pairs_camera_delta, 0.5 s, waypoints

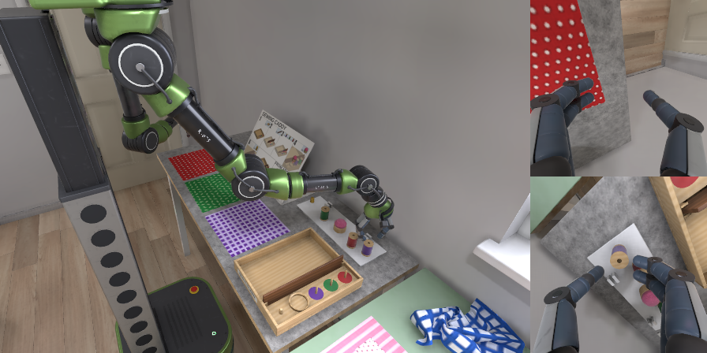R 361 197 1033, 0 83 55, -100 0 0, 40, tips 0 -29 146, 12 28 147, -12 28 146. L -408 -257 1641, -12 57 81, -27 -81 52, 69, tips 0 44 146, 12 -43 146, -12 -43 146. Base. Camera 837, 0 -83 -56

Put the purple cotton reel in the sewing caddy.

R: position x=+0 y=+39 z=+27 rotation rx=+0.3 ry=-1.7 rz=-0.8 grip=-1 thumb thumb_x=+0 thumb_y=+0 thumb_z=+0 index index_x=+0 index_y=+0 index_z=+0 middle middle_x=+0 middle_y=+0 middle_z=+0 | L: position x=+0 y=+0 z=+0 grip=+1 thumb thumb_x=+0 thumb_y=+0 thumb_z=-1 index index_x=+0 index_y=+0 index_z=+0 middle middle_x=+0 middle_y=+0 middle_z=+0 | base forward=+0 left=+0 turn_left=+0.0
